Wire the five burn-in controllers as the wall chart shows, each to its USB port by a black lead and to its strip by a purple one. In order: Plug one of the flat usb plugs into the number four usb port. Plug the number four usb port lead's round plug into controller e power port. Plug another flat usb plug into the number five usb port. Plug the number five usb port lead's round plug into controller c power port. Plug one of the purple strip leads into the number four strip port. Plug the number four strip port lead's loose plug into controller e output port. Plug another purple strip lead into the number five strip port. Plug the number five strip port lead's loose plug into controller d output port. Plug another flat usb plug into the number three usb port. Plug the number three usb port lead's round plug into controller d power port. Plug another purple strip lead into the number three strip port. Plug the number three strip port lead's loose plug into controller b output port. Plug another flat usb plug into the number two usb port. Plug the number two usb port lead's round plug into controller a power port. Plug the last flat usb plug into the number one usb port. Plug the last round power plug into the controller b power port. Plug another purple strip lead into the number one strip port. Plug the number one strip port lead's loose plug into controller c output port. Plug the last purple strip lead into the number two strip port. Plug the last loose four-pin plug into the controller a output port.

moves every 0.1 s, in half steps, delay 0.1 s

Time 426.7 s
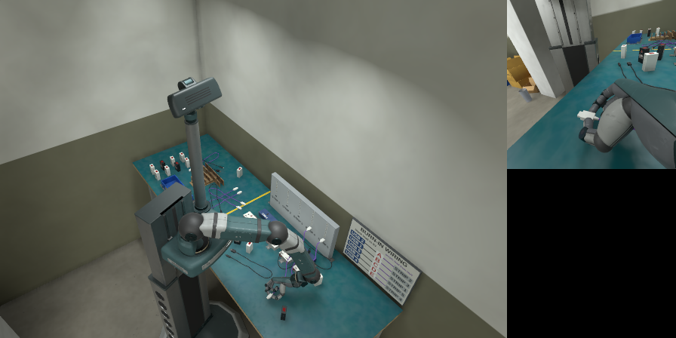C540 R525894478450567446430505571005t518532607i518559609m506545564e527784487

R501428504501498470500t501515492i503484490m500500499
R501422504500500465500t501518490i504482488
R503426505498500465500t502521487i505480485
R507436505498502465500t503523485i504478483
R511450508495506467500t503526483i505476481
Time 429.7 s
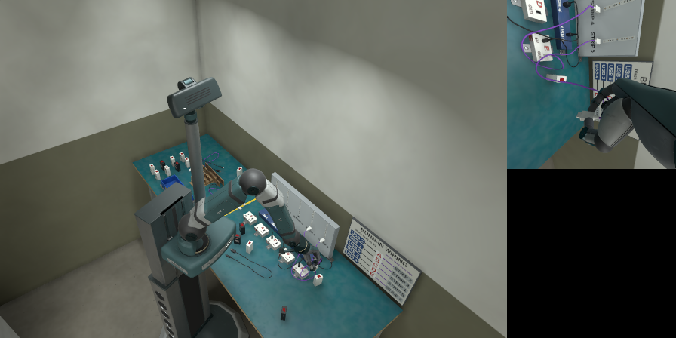C540 R580846483539575446564521574004t517533607i520559609m506545563e503720488

R553482484510514473500t503523485i503477482
R547484485510512475500t504526483i506474480
R534488489507508483500t503524485i505476482
R521492493504504488500
R509496497503502494500t503520488i505479486m500500498
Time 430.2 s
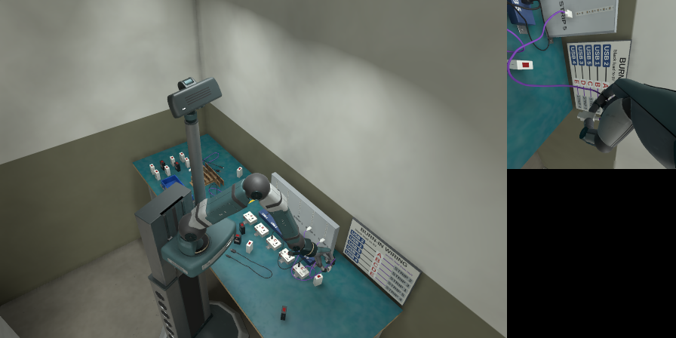C540 R591842480547571447572503569004t517533607i518559610m506545563e506723486

Rt502516491i503483489
Rt502515492i503484490m500500499
Rm500500501
hold
hold
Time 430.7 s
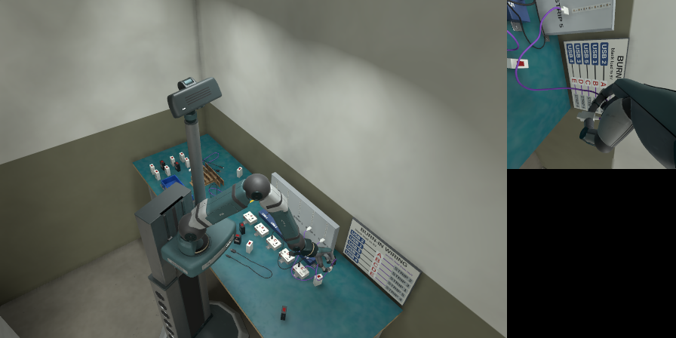C540 R592842480547571448573502568004t517533607i520558610m506545562e506724486

B496500498
B489500495
B479500490
B469500485
B459501479
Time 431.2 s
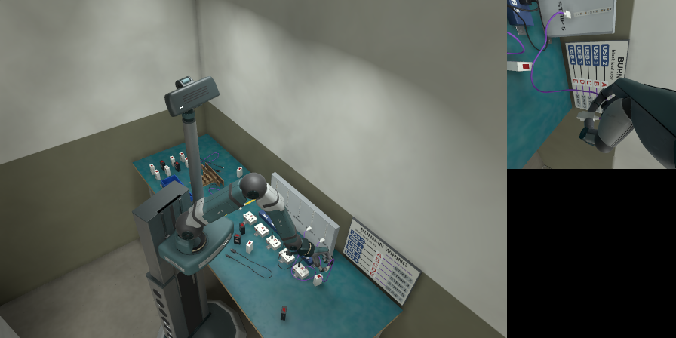C540 R585842481545571447574503567004t517533607i520559610m506545562e499724489

R498498500 B452501475
B445501473
B439502472
B434502468
B430502468
